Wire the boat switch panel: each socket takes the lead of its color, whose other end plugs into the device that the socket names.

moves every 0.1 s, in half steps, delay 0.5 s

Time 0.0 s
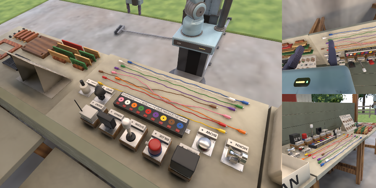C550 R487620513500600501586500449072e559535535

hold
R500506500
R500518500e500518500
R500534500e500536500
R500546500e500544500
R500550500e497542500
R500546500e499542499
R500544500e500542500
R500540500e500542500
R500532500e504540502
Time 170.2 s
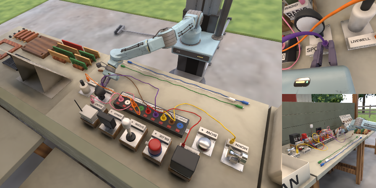C550 R425682418453548426415498553015e528635463

R515494526
R512484532505494506500e513484497
R498476528517484517500
R486472526527476524500
R483468526531472529500
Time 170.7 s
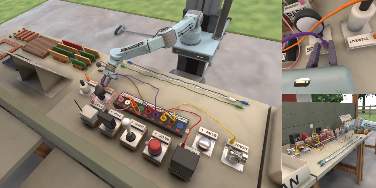C550 R426682419453548426415498553023e528634463

R483470526532470530500
R483470526534470532500
R484470525534470532500
R486468526532470533500
R486472526534470529500
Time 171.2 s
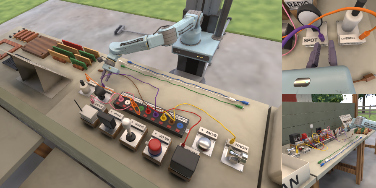C550 R425676426456552427411480540023e528632464

R489474523537472526500
R492478524540474524500
R496478525541474519500
R506476534546476515500
R526474547549480507500e510492494
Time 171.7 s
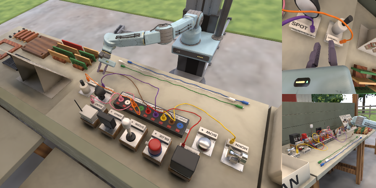C550 R421667434459561432416446503023e523631467

R542482553552484504500e527494479
R553498554552486502500e542500468
R559510549552488502500
R561518550552488502500
R561526550555486502500
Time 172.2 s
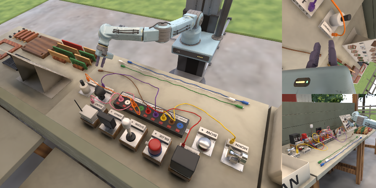C550 R421661442462578450431440460023e521630470

R559530549555486502500
R557536546554486500500
R553542544554486500500e544588469
R542552535542490502500
R530564524523496501500
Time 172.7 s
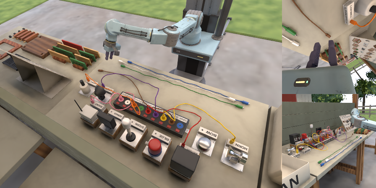C550 R435661456464592487440467427023e531631461

R519560515508500500500
R509548508
R504530502500500500500
R501512501
hold
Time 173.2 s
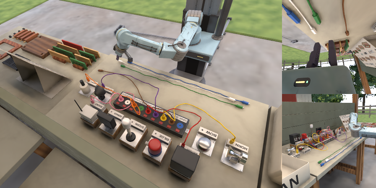C550 R449674468461589524450502413023e545654452

hold
hold
R503520500
R507540502
R507546499500498500500
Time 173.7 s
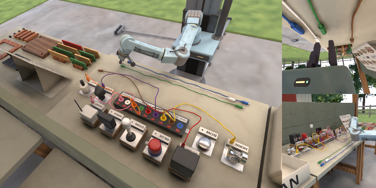C550 R450680469461589525450502413023e547659451

R504540499
R501532501e503528503
R500522500
R500512500
hold
hold
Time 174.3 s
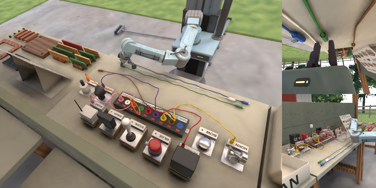C550 R452688469461589525451502413023e549665451

R499506499500500500477
hold
hold
hold
hold
hold
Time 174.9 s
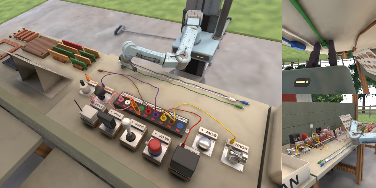C550 R452691469461589525451502413023e549668451

hold
hold
R499484499
R500460497497502497500
R503428495482510492500
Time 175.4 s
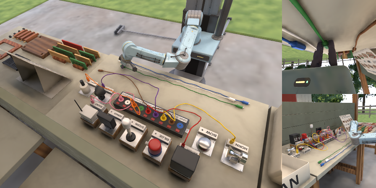C550 R452691469460588525451502413015e549668451

R508410488470520487500
R518406466461524484500e487372506
R528418441460526482500
R535436418460526482500
R541454405460526482500
